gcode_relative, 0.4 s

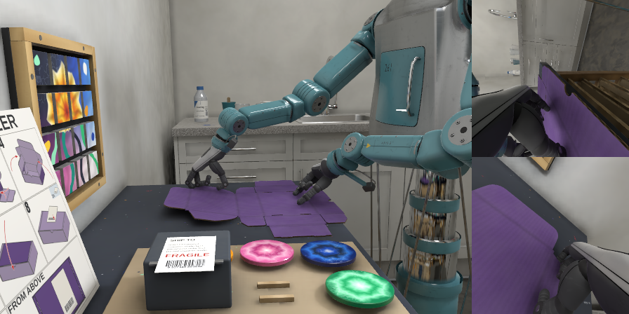R 608 -167 6, -15 4 -99, 95 -27 -15, 31, tips 16 16 107, 16 80 108, 6 44 75. L 368 -43 11, 68 -11 -73, 13 99 -4, 48, tips 7 -4 124, 12 -91 126, 6 -44 73. Base. Camera 690 958 322, -14 -97 -18, -99 15 -2

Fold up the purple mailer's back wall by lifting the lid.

T1 G91 G1 X-24.6 Y-2.2 Z64.1 A0.2 B0.4 C9.4 S29.0
T1 M100 (index) -0.3 -1.0 -0.2
T2 G91 G1 X0.0 Y0.0 Z0.0 A0.0 B0.0 C0.0 S54.4
